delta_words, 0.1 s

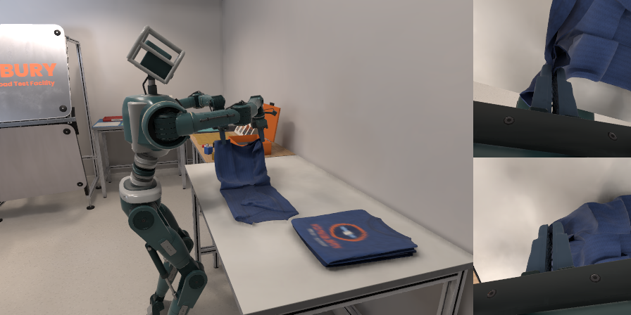R 134 363 1575, 17 97 16, 30 10 -95, 4. L -70 362 1518, 12 99 9, 34 4 -94, 4. Base. Camera 581, 0 28 96, 100 1 0

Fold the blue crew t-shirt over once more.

R right 0 close 4 L right 0 close 4 B502521500
